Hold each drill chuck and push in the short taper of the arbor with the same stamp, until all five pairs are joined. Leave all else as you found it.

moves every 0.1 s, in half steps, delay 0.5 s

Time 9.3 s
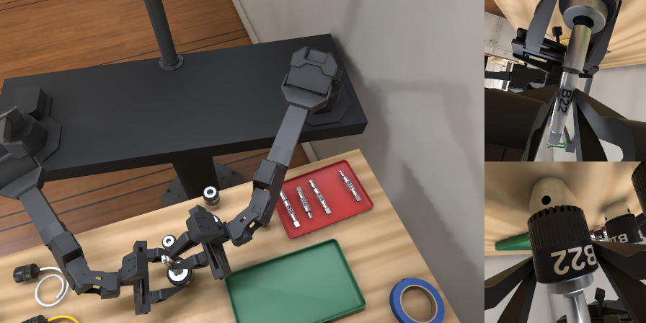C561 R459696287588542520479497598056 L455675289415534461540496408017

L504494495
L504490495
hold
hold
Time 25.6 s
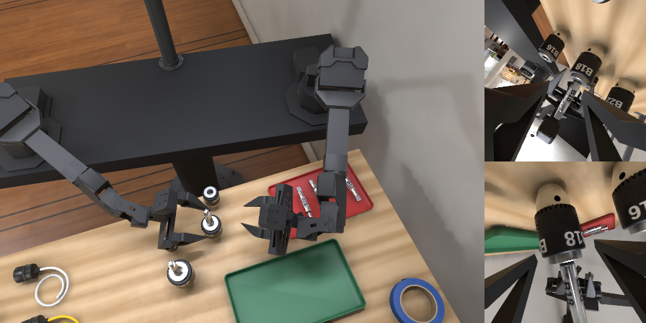C561 R471694315590543499503495600066 L495688321420553528490534406039

R427476461492470493500 L623502547545434427500
R432486458492470493500 L624502545541432427500
R436498458494472494500 L624502545537430426500
R444498460494476494500 L626500546533428425500
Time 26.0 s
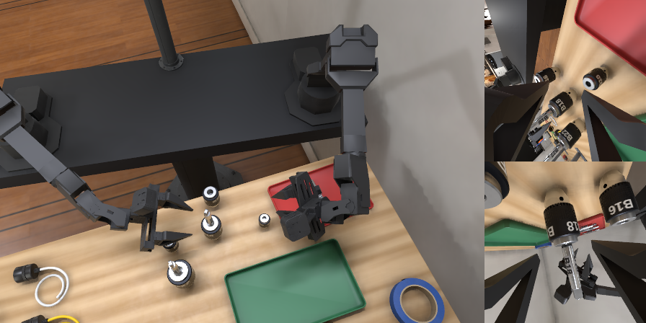C561 R461688314591541507494496600060 L514692329436571529536561430039

R452494465494482494500 L628500546531428426500
R462490468496488494500 L631502550528432435500
R471488474 L629504549524438447500
R479490480499498497500 L610508545518450464500
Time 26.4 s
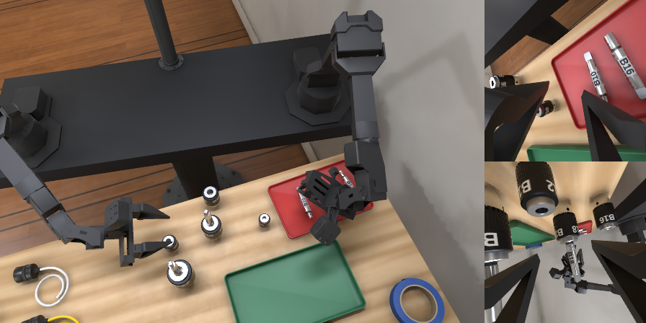C561 R449687309589540521478499597060 L533696336457584533580552470039

R484492486 L582508533513466479500
R489488490499502497500 L546504521507482492500
hold
L507498504
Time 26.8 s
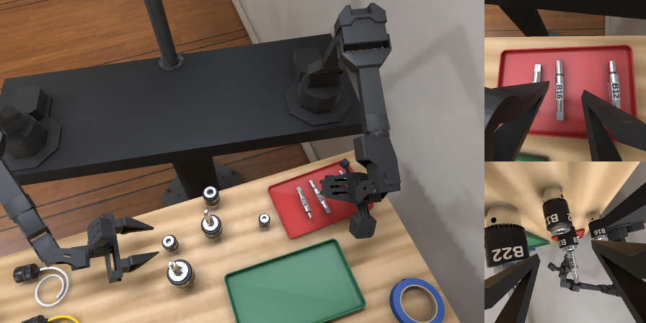C561 R441690304587539531467499594060 L553699344479589539597517515039

hold
R498484493
R508482496497500495500 L502500501
R520484498496500492500 L502508501498500499500
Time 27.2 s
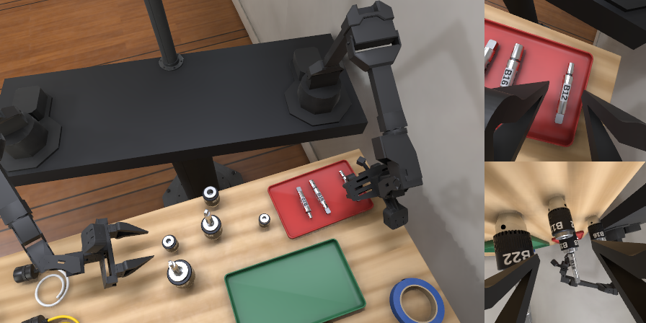C561 R438692302586539532466499594060 L567702349483588544593499537039

R535492503499500485500 L500522500498502499500
R549500506499500478500 L498538499500504500500
R561510514501500477500 L498550499500506500500
R564514517501500477500 L496554499
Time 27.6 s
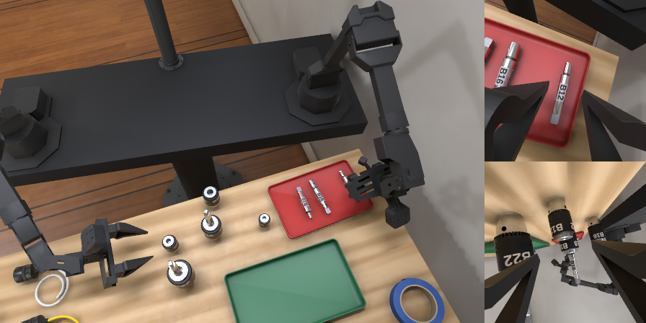C561 R438692302586540532466498594060 L568702350483588544592499538039

R558508515 L496546499
R547502509 L497534497
R534492505 L497522497
R523484499496502492500 L496512499
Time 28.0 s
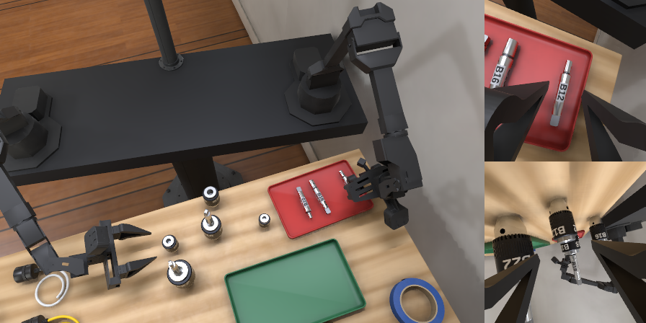C561 R440694302588536532466499594060 L568705350483588544593499538039

hold
R514476496
L496498499
R511476499496498494460 L496498499499504502462
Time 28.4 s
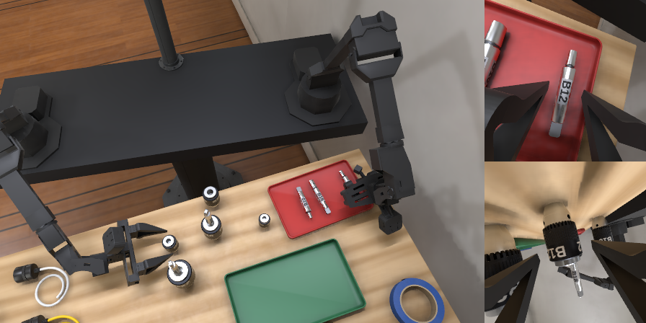C561 R448700305590529533466499594060 L568713350484588545593498536039

R511474499496498494460
R511474499496498494461
hold
L497492497498502499500
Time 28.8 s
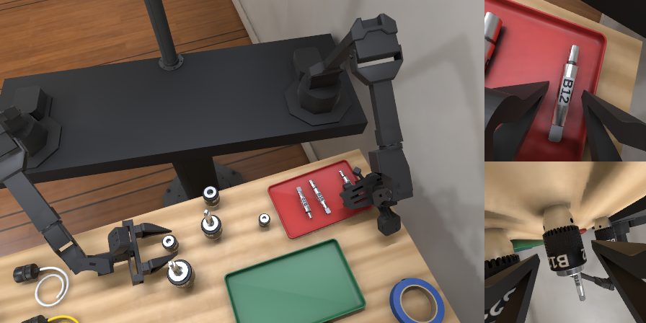C561 R449701305591528532467499595060 L568715350484588545593498537039

R507470498 L499472491494500498500
R505466497 L499450485492500497500
L499428485
L500408481
L501410484
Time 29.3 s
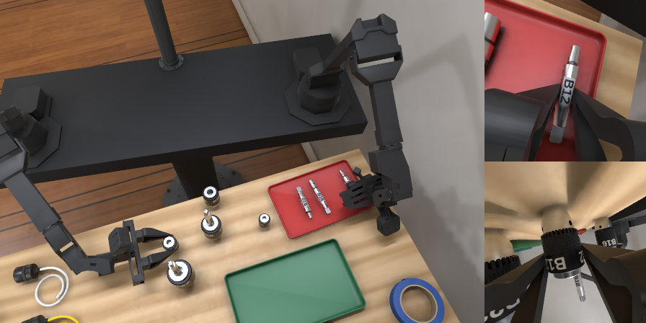C561 R450701305591527532467499594035 L568716350484588545593499536016

L500422487
L499442489491500497500
hold
hold
hold
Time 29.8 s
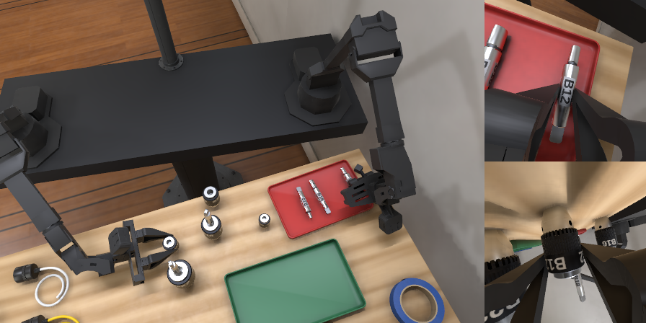C561 R450701305591527532467499594035 L568710350484587546593499536016

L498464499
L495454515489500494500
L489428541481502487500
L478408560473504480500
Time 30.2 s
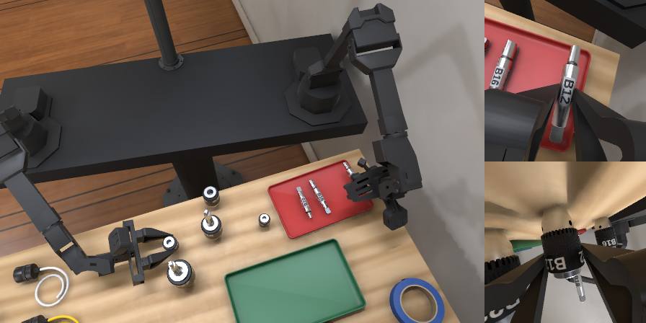C561 R450701305591527532467499594035 L568704350484588545593498536016

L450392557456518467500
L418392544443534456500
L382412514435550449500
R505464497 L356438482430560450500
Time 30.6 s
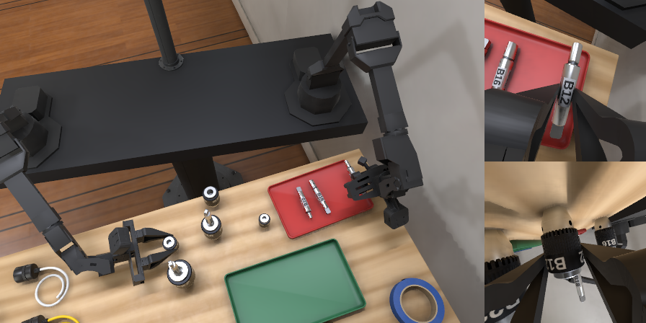C561 R450701305591527532467499594035 L568702351484588544593498536016

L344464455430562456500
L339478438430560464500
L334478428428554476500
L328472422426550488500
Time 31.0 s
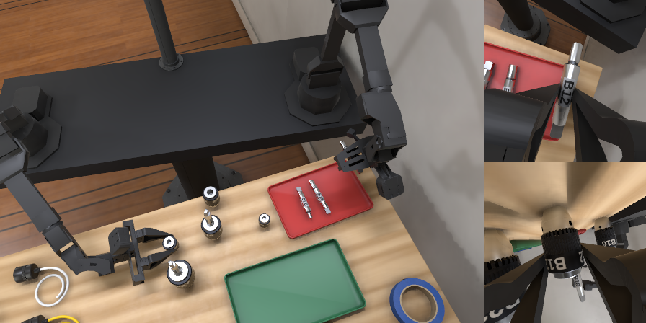C561 R450701305591527532467499594035 L562689359501596529594489532016

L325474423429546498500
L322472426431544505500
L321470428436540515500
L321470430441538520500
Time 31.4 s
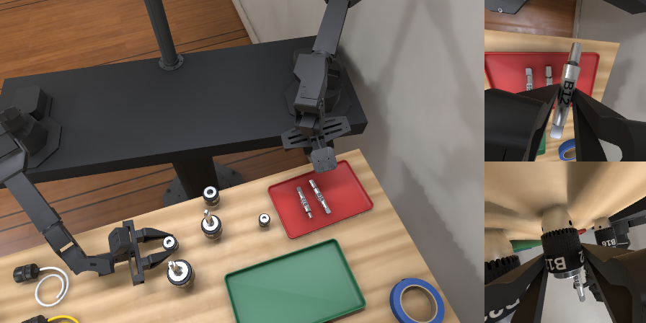C561 R450701306591527532467499594035 L539683355530595489595471508016

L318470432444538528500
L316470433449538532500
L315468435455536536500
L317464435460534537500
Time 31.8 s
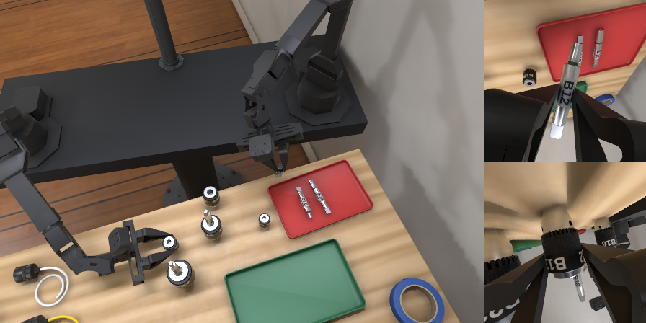C561 R450701306591528532467499594035 L512681344527582449594467497016

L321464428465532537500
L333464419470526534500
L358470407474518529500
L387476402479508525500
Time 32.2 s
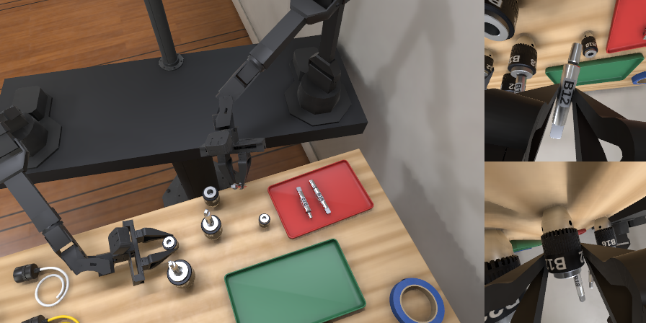C561 R450701306591528532467499594035 L485680334506565424596477487016

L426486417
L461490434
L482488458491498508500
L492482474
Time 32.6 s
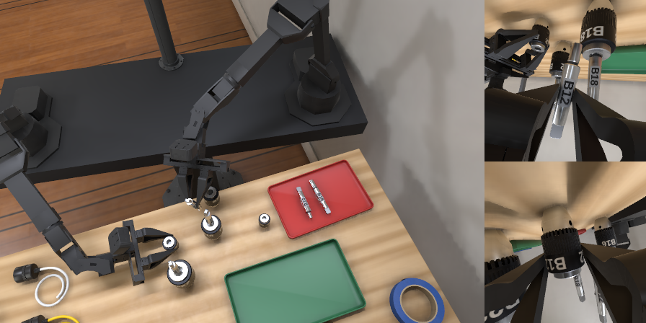C561 R450701306591528532467499594035 L459680323482550415596491475016

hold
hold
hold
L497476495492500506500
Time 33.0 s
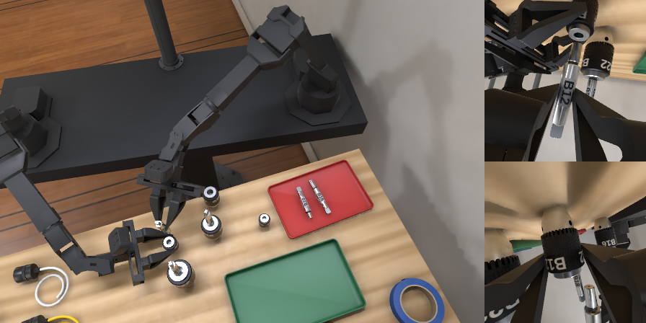C561 R450701306591528532467499594035 L444682311475543413596497471016

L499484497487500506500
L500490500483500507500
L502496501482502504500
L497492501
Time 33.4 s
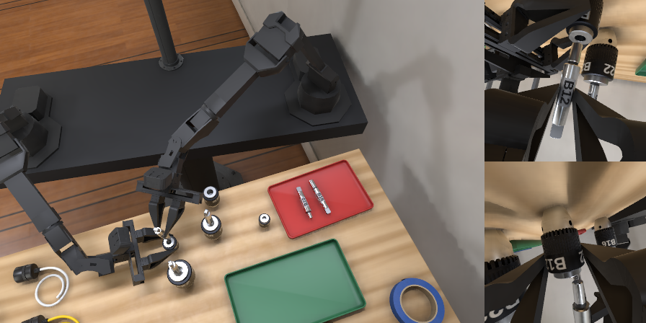C561 R450701306591528532467499594035 L444684309475542413596497472016

L495490503
L495490503
L495492503
L495494503
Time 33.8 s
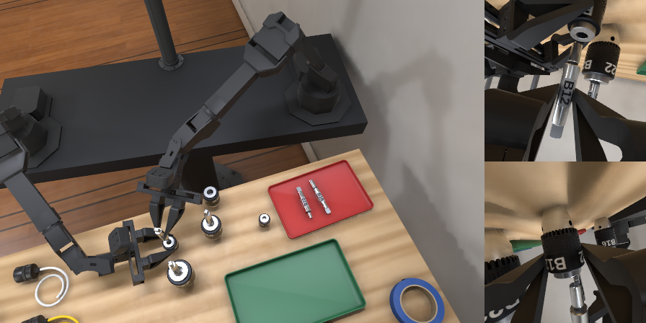C561 R450701306591528532467499594035 L444685309475538411596500473016

L495496503
L495500503
L496504501
L496498501
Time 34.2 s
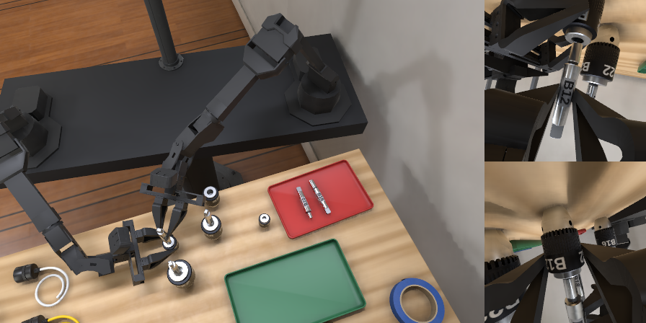C561 R450701306591528532467499594035 L444687309474534409596499472016

hold
hold
hold
R504466495 L501512504502500501500
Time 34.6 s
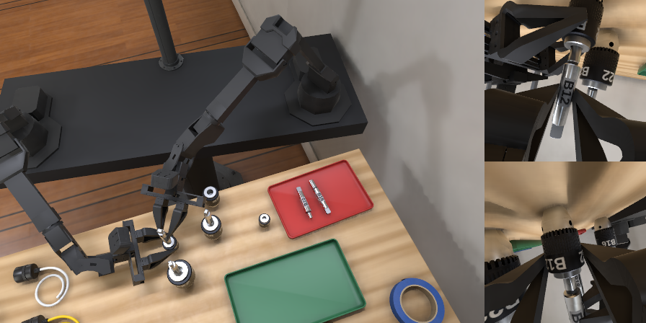C561 R450701306591528532467499594035 L444689309474534409596499472016

R504470495 L506544508509500497500
R504478495497500497500 L510570514513500494500
R501486496499500497500 L515592518518500491500
R501488496 L515598520518500489500
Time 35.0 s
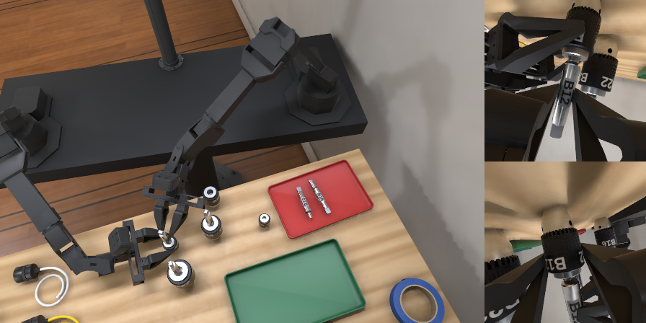C561 R450701306591528532467499594035 L444691309474534410596498472016

L515590518518500491500
L508544509508500494500
L502494501500500500500
L497448495492500506500
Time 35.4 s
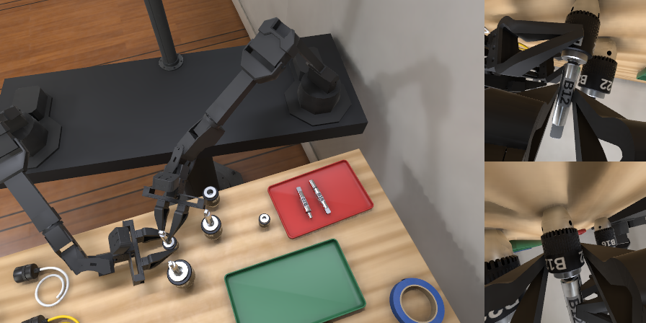C561 R450701306591528532467499594035 L444692309474534410596499472016

L494412492485500512500
L493404489
hold
L493404489
hold
R501486496 L494408492
R504476495497500497500 L496432492489500509500
R504466493496500494525 L497454495494500506522
R504464493 L497460497
L499462497
hold
R503462492 L500460500
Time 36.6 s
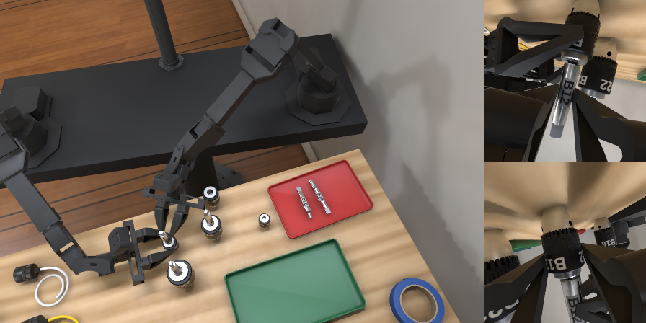C561 R450701306591527532467499594035 L444692309474534410596499472016

R491450489 L503450511
R473434487495502496500 L508438528
R445412488499504508500 L519422557497502503500
R423394496504508527500 L534414583499502497500
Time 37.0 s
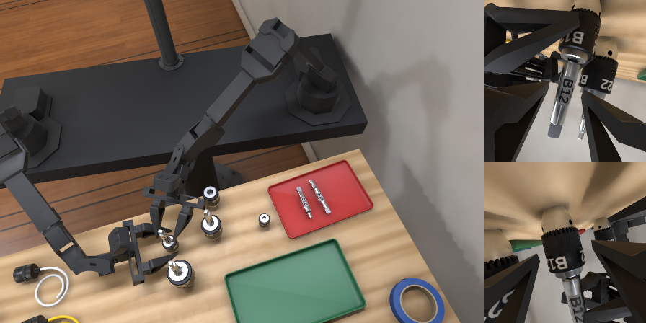C561 R450701306590527533466499594060 L444692309473533410596499472038

R431404524510512554500 L564426601504496489500
R455428555511516575500 L594444605511486480500
R482454574507524589500 L627462595520472473500
R501470587499530592500 L649474579527462469500
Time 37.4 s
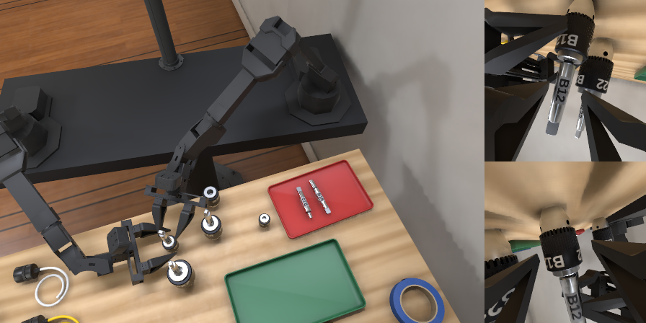C561 R448701306590528533466498594060 L446691311474534410596499472038

R510478583488540587500 L665482561536452468500
R510480573477548577500 L675484551545446471500
R513476557463556561500 L677482544556444476500
R515472549455560546506 L676480541564444485500
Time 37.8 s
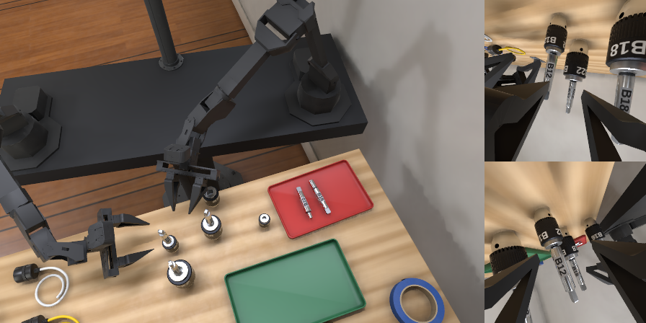C561 R437692309580552531478478595060 L456685326481541411596490475038

R521470545448560531500 L675482543573444495500
R527468540442560517500 L668484547578444505500
R532464536437556500500 L661482549583446517500
R538462532437550488500 L652484550583448530500
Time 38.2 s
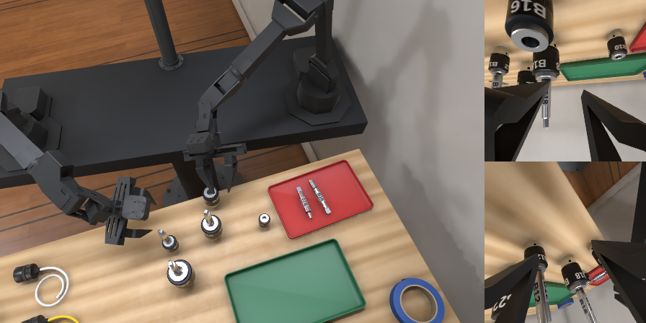C561 R438695322549586515515475596060 L480686336512559420596472494038

R543470529437542475500 L642490549583448542500
R546478526440536465500 L634498542580446552500
R553482526445526455500 L625510522572446562500
R558484528452516446500 L611526497563448565500
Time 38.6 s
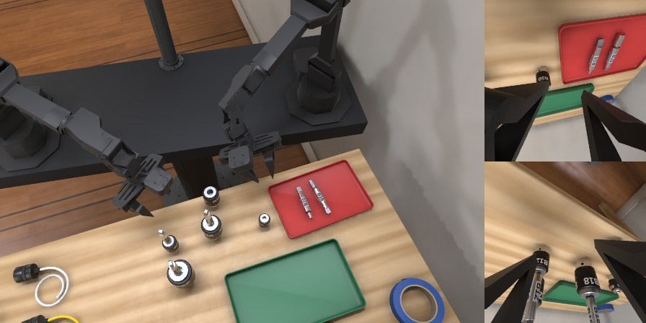C561 R440696329527594478553504585066 L509688343537584459593463508038

R570480530463506441500 L578542461548458558500
R577474534471498442500 L546550431533472547500
R577472536480490451500 L514544427517486531500
R568468535486488466500 L500532437
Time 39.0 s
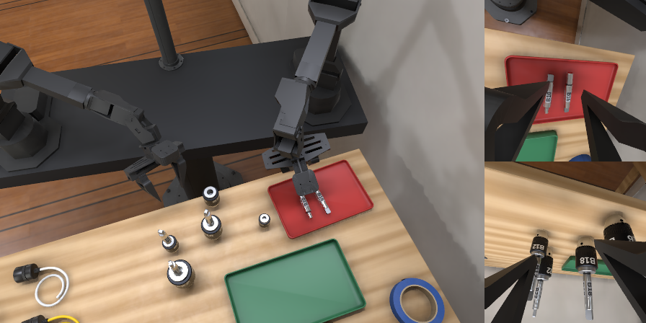C561 R446694334527578443576519562066 L533689352522597513595475518038

R549472525492490480500 L495514456
R533472515 L498500474497500503500
hold
hold
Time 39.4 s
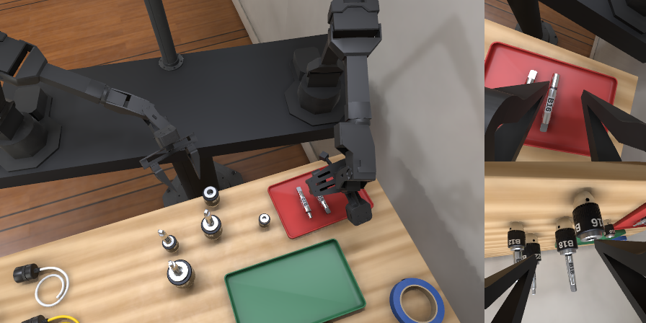C561 R456693338543554428585504553066 L546697347488590542593496535038

R515476494497500491500 L500498494497500501500
R518482485495500490500 L500508500
R524492472490500486500 L498522499497502501500
R530502459484502484500 L496538501499504502500
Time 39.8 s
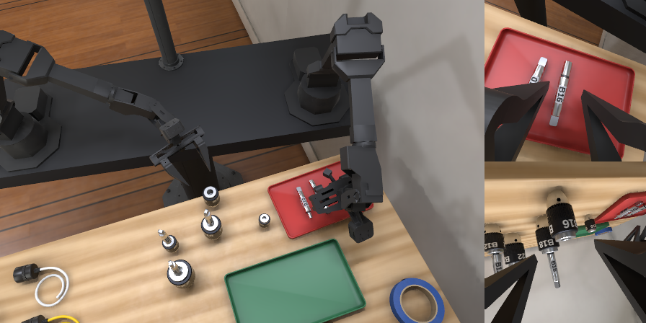C561 R462693342550547428582499557066 L546702342483588544593499537038

R535510444480502483500 L496550501500506500500
R538514441480502483500 L496556501
R537508447 L496548501
R533500458 L496536499
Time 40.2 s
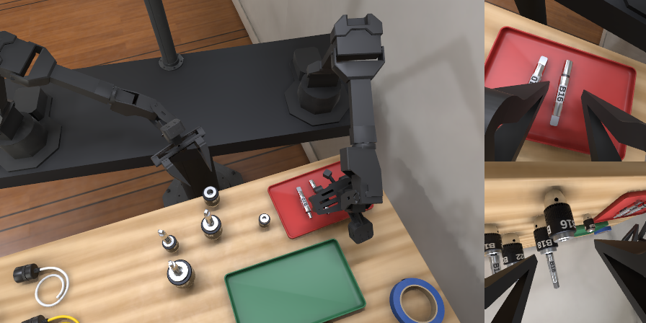C561 R463693341551546428582498557066 L546703342483588544593499537038

R525488470 L496520499
R519482481 L496510499499502502500
hold
L496500499
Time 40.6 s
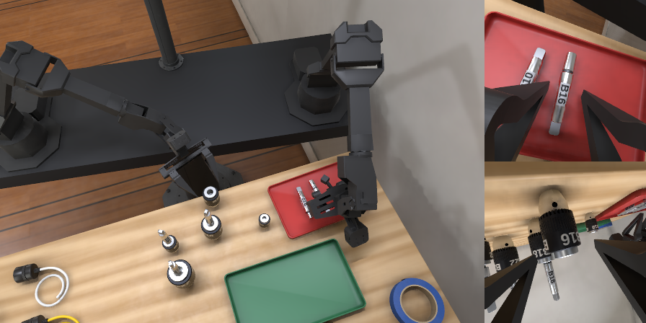C561 R467699335554537424582497557066 L546711342484588545594499535038

hold
R509472490498500493460 L497496497497502501462
R509472490498500493460
R509472490498500493460
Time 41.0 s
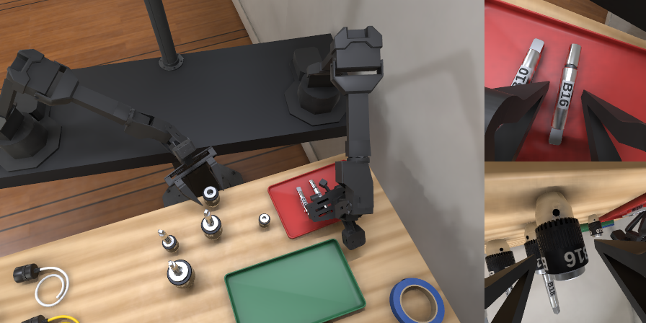C561 R470702331554535423582498557066 L546715342484588545594499535038

R509472490498502493490
R509472492498502493490 L497490497
R508468494496502492490 L497470491494500500500
R508462496496500492500 L497448484490500499500
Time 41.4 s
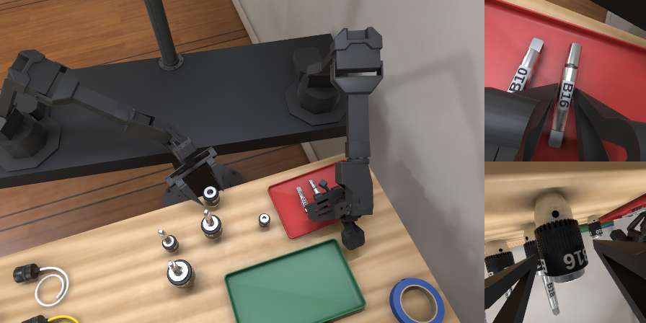C561 R470702331554535424582498557048 L546716342484588546594499534016

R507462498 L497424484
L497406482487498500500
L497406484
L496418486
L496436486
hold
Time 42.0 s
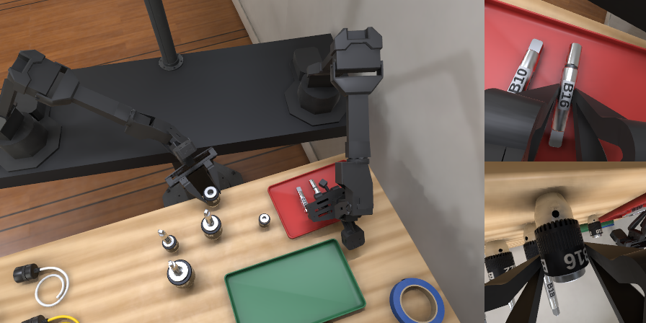C561 R470702331554535423582497557042 L546715342484587546594499534016

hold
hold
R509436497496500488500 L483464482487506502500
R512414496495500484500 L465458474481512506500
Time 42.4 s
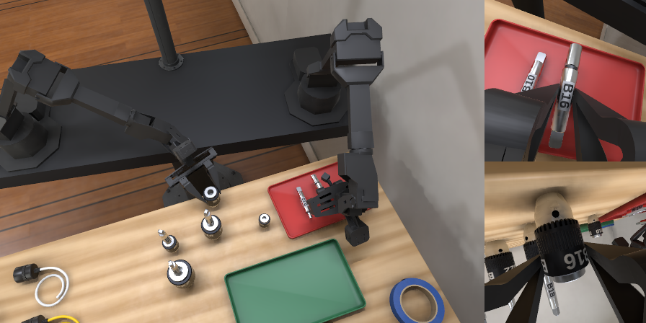C561 R470702331554535423582497557042 L546706342484588545594499535016

R510412495 L432448465468528521500
R506414494494500485500 L402440457456542538500
R505408491494498485500 L388438457446552556500
R501402490492494485500 L385438460440556567500
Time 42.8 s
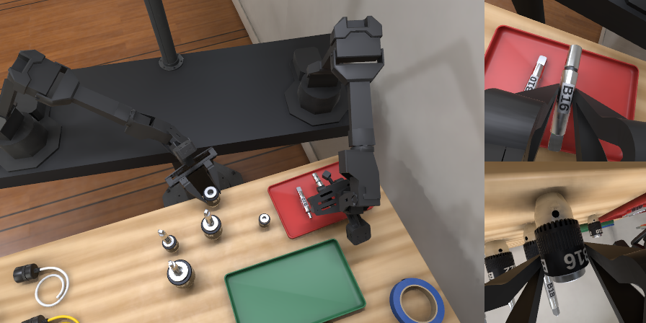C561 R470702331554535423582498557042 L546704342484588545594499535016

R496400486492488485500 L387440465436556572500
R488402479491482482500 L388442469433556570500
R480408477491478482500 L385438472427554568500
R475414473490476484500 L379434477421554567500
